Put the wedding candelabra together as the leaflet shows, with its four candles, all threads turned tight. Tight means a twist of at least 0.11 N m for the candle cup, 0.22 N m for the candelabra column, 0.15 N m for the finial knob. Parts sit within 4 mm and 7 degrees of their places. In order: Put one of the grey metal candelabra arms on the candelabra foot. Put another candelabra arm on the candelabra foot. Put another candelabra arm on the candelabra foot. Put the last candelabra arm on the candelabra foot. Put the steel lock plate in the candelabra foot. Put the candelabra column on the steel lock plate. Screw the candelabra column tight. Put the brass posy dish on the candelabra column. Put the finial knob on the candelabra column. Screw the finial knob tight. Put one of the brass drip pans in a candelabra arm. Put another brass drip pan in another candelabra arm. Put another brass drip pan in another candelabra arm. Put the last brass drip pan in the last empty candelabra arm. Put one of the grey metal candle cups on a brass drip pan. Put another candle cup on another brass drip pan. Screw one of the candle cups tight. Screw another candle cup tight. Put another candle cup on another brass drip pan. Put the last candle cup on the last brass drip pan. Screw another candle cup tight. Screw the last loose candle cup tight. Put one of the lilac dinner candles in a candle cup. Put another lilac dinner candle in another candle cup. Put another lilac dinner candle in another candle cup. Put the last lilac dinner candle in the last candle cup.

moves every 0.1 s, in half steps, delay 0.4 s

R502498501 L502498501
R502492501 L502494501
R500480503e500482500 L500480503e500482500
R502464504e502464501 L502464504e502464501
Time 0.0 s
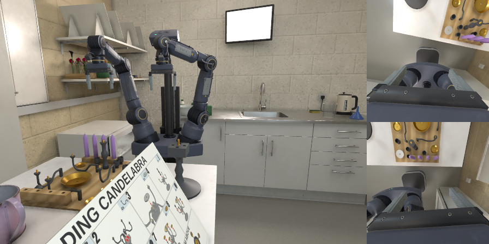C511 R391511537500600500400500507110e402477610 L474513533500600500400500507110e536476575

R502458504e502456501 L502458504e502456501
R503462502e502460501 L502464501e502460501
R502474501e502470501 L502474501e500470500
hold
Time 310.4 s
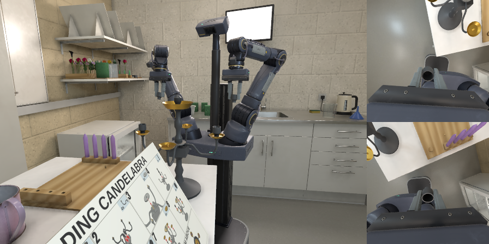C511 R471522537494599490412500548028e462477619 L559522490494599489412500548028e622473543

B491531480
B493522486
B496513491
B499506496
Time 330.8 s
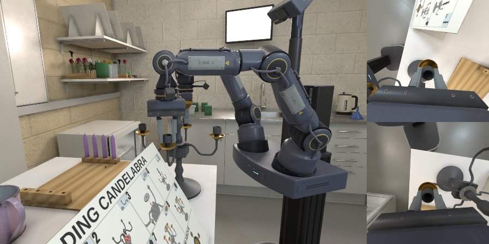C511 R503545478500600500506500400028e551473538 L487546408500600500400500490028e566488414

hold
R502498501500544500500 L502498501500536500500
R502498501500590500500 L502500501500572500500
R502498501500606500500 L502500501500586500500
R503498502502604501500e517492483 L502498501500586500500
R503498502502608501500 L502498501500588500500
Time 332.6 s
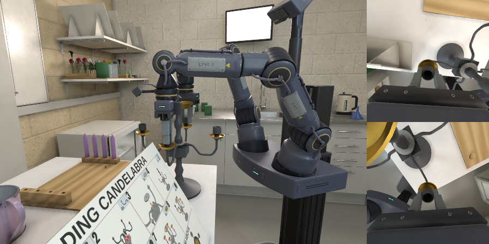C511 R503545477500600500424500565028e560470530 L487546408500600500522500598028e566491407

R503498502500604500500 L502500504500586500500
R503498502500606500500 L504500505500586500500
R502498501500608500500 L504500505500588500500
R502498501500606500500e517504465 L503500507500586500500e494514488
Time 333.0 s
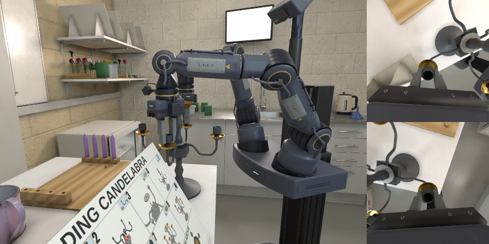C511 R503545477500600500495500600028e563469525 L487546408499600500577500564028e566493404

R502498501500608500500 L503500507500588500500
R502498501500606500500 L503500507500586500500
R502498501500606500500 L503500507500588500500
R502498501500604500500 L501500506500586500500
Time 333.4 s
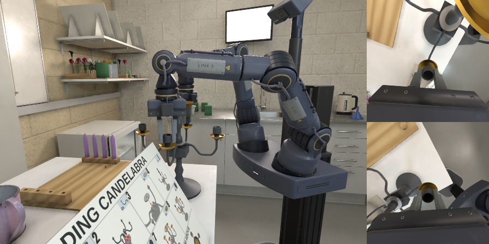C511 R503545478500600500567500574028e567469521 L487546408499600500600501504028e566494403

R502498501500598500511 L502500504500580500510
R502498501500564500500 L502500504500552500500
hold
hold
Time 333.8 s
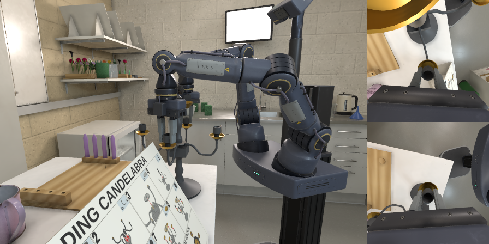C511 R503545478500600500600500502028e571470514 L487546408499600500582500442028e565496400

hold
hold
R500500503500492500500 L503498502500494500500
R500500503500456500500 L503498502500464500500
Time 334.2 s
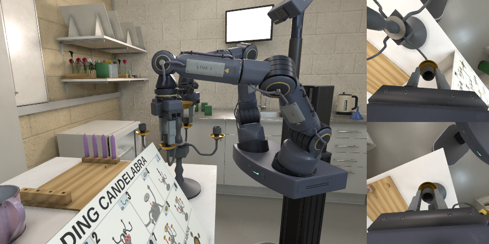C511 R503545477500600500590500456039e573471510 L487546408500600500554500416038e565497400

R502498504500416500500 L500498503500432500500
R503498502499396502500 L500498503500416500500e497498505
R502500501499394502500 L502498504500414500500
R502500501500396500500 L503500502500414500500
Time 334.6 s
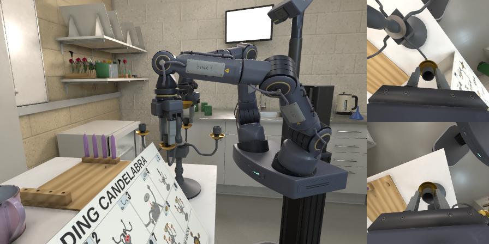C511 R503545477500600500592500462039e573471510 L487546408500600500558500418038e565497400

R503498502501394498500 L502498501500412500500
R503498502500392500500 L502498501500412500500
R500498503500392500500e485502519 L503498502500414500500
R500500503500396500500 L503498502500416500500
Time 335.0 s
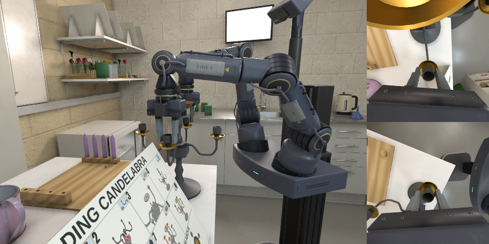C511 R503545477500600500593500537039e569470517 L487546408500600500595500467038e565496401

R502498501498392499500 L502498501500412500500
R503498502500392500500 L502498501500412500500
R503498502500396500500 L502498501500414500500
R503498500500394500500 L502498501500414500500
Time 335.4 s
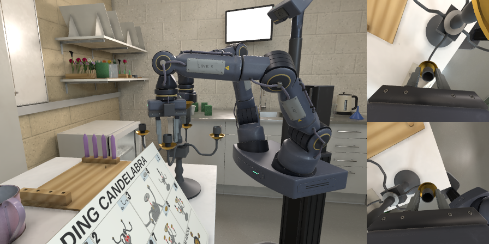C511 R503545478500600500539500592039e565469522 L487546408500600500595500531038e566494403

R502500501500394500500 L503498502500414500500e498498506
R502500501500392500500 L503498502500414500500
R502500501500392500500 L502498501500412500500
R502498501500392500500 L502498501500412500500
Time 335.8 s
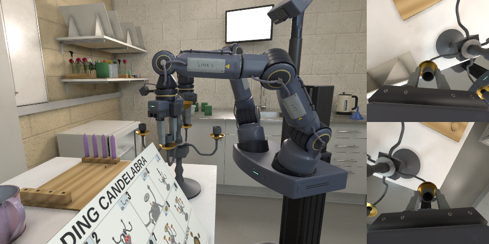C511 R503545478500600500461500592039e562470527 L487546408500600500556500583038e566492406

R500498503500394500500 L502498501500414500500
R503498502500394500500e489504509 L503498502500414500500
R503498502500394500500 L503498502500414500500
R502498501500394500500 L503498500500414500500
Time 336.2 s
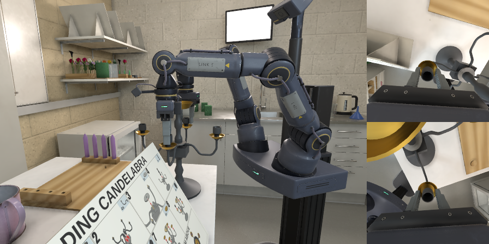C511 R503545477500600500406500535039e558471531 L487546408500600500494500600038e566491408

R502500501498394499500 L502498501499414502500
R502500501498392499500 L502498501499412502500
R502498501499394502500 L503498502500414500500
R502498501499394502500 L502498501502414501500e497500505
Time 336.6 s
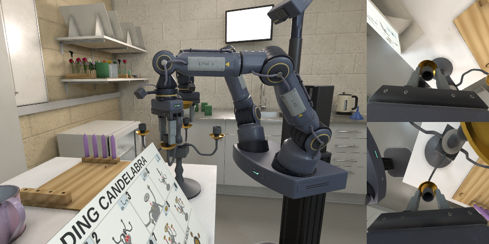C511 R503545478500600501410500457039e556471534 L487546408500600500435500576038e566489410

R503500502500400500500 L502500501502420501500
R502500501500438500500 L502500501500450500500
hold
hold
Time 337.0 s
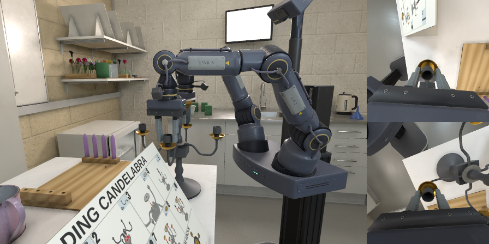C511 R503545478500600500468500405039e552473537 L487546408500600500402500521038e566488413

R504498501500500500481 L504498501500500500482
hold
hold
hold
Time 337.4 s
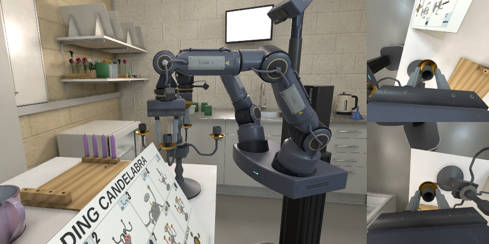C511 R503545478500600500506500400039e551474539 L487546408500600500401500490038e566488414

hold
hold
hold
hold
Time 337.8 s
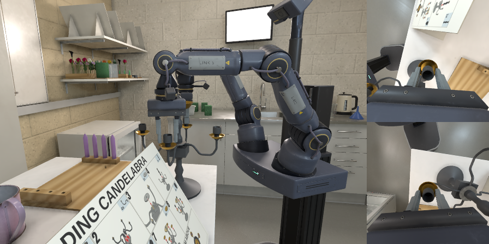C511 R503545478500600500506500400031e551474539 L487546408500600500401500490038e566487414

hold
L502498501500500500490
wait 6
R502498501500546500500 L502498501499536502500
R502498501500590500500 L502498501499572502500
R502498501500604500500 L502498501500586500500
R502498501500604500500e515492481 L502498501500586500500
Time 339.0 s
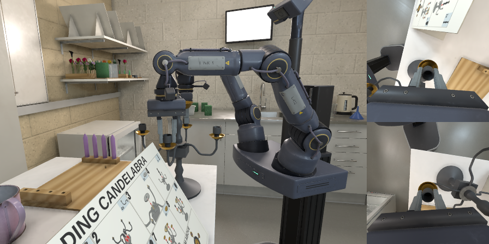C511 R503545478500600500506500400028e551474539 L487546408500600500401500490028e566488414

R502498501500608500500 L502498501500588500500
R502498501500608500500 L502498501500586500500
R503498502500606500500 L502498501500586500500
R503498502500606500500 L503498502500588500500
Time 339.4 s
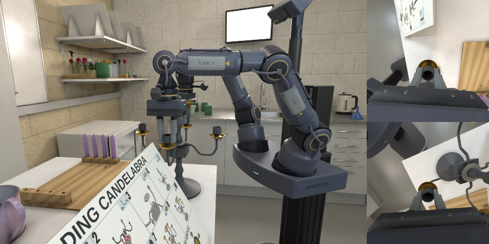C511 R503545477500600500446500416028e552473537 L487546408500600500408500540028e566488412

R503498502500608500500 L503498502500588500500
R500498503500608500500 L503498502500588500500e497512483
R500498503500606500500 L503498502500586500500
R503498502500608500500 L503498502500586500500
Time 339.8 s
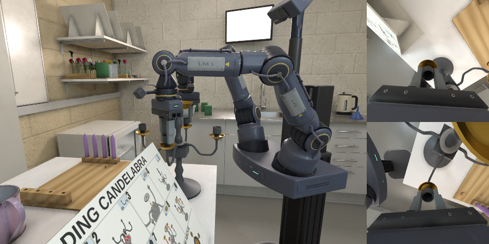C511 R503545477500600500402500480028e556471534 L487546408500600500451500587028e566489410

R503498502500606500500 L503498502500586500500
R503498502500608500500e517498473 L502498504500588500500
R503498502500608500500 L502498504500588500500
R503498502500606500500 L502498504500586500500
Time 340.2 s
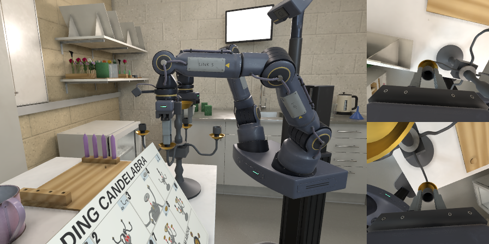C511 R503545477500600500417500556028e559470531 L487546408500600500514500599028e566491407

R500498503500606500500 L502498504500586500500
R500498503500606500500 L502498504501586498500
R502498501500606500500 L502498504501588498500
R502498501500608500500 L502498504500588500500
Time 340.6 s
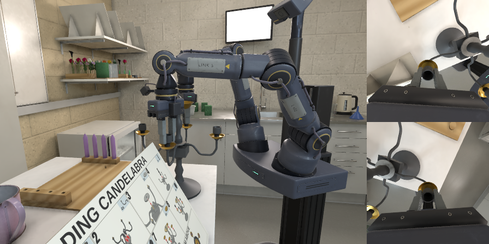C511 R503545477500600500484500599028e563469526 L487546408500600499572501570028e566492405

R502498501500608500500 L504498505500588500500e496514485
R503498502500606500500 L504498505501586498500
R503498502500606500500 L502500504501586498500
R502498501500608500500e519508462 L502500504503588500500
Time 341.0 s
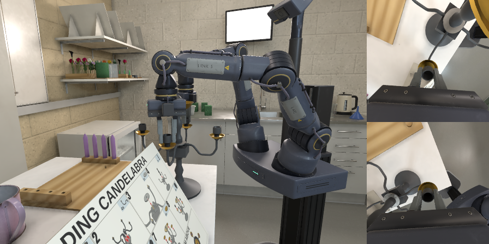C511 R503545478500600500560500580028e566469522 L487546408500600499599500512028e565494403

R502498501500608500500 L503500502502588501500
R502498501500598500511 L505498503500580500511
R502498501500560500500 L502498504500548500500
L502498504500518500500
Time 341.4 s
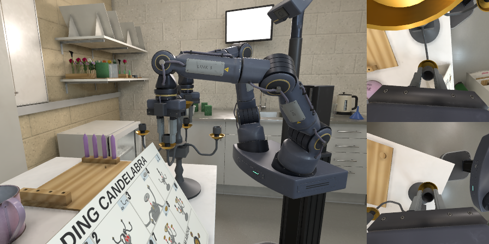C511 R503545478500600500599500512028e569470517 L487546408500600499586500449028e565496401

R500498503500502500500
R502500504 L502498501500500500500
L502498501
R503498502500492500500 L502498501500494500500
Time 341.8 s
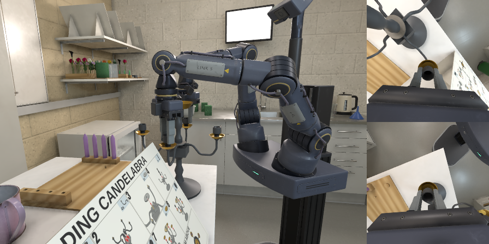C511 R503545477500600500590500456031e573471510 L487546408500600500554500416030e565498399

R502498501500456500500 L503498502500464500500
R500500503500416500500 L503498502500430500500
R502500504499398502500 L502498501500416500500
R503498502499392502500 L500498503500412500500
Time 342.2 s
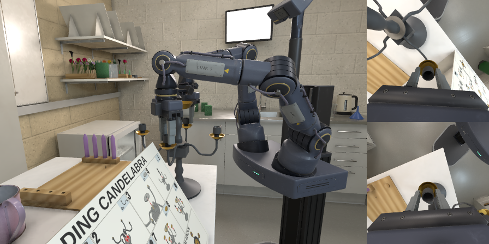C511 R503545477500600500590500457039e573471510 L487546408500600500554500416039e565498399

R502498501500392500500 L502498504500414500500
R502498501500394500500 L502500501500414500500
R502498501500394500500 L502500501500414500500e499498504
R502498504500394500500 L503498502500414500500
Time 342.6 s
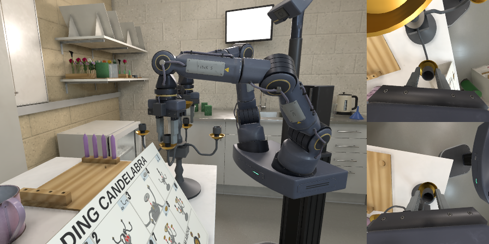C511 R503545478500600500598500517039e570470515 L487546408500600500588500453039e565496401

R502500504500392500500 L504498501500412500500
R502500501500394500500 L502498501500414500500
R502498501500396500500e485504511 L502498501500414500500
R502498501500396500500 L502498501500414500500
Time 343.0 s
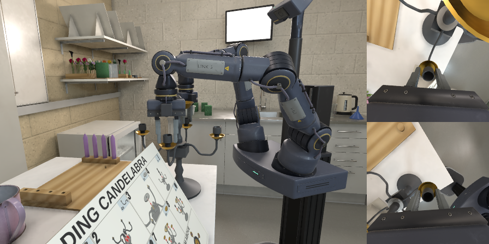C511 R503545477500600500556500583039e566469521 L487546408500600500599500516039e565495403

R503498502500394500500 L503498502500414500500
R503498502500392500500 L503498502500414500500
R502500501500394500500 L503498502500414500500
R502500501500394500500 L502498501500414500500
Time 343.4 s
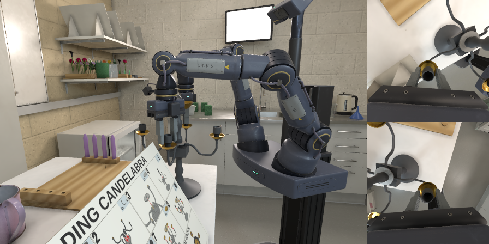C511 R503545478500600500480500598039e563470526 L487546408500600500569500573039e566493405

R502498501500394500500 L502498501500414500500
R502498501500392500500 L502498501499412502500e498498506
R502498501500394500500 L502498501499414502500
R502498501500394500500 L502498501500414500500
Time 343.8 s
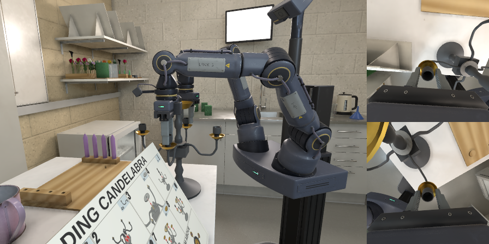C511 R503545478500600500415500553039e559470530 L487546408500600500511500599039e566491407

R502498501500392500500 L503498502502412501500
R503500502500392500500e489504509 L503498502500412500500
R503500502500394500500 L502498501500414500500
R502498501499394502500 L502500501500414500500
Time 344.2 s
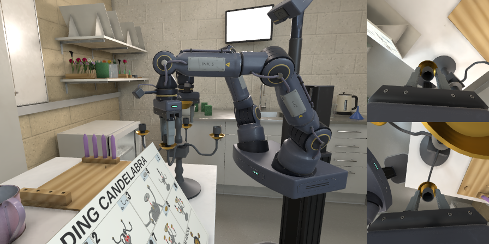C511 R503545478500600500403500477039e556471533 L487546408500600500449500586039e566490409

R502498501498394499500 L502498501500414500500
R502500501500400500500 L502498501500420500500
R502500501500438500500 L502498501502450501500
R502498501500478500500 L504498501499482502500
